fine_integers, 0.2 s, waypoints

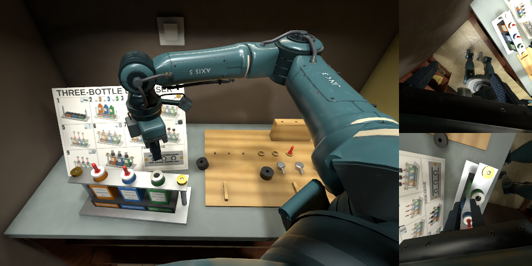R 428 -143 202, 1 0 -100, -99 16 -1, 20. L 331 253 542, 0 0 -100, 0 -100 0, 110. Base. Head -35 41. Camera 98 -49 550, 61 -43 -66, -58 -82 0
42761,-14326,20233,-20349,23801,-64,1973,33105,25274,54210,31410,8,-4,11000,0,0,0,-6137,7212

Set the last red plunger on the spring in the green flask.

41051,-20577,18733,-20407,23913,85,1973,33099,25309,54209,31414,10,1,11000,-22,9,2,-6113,7200
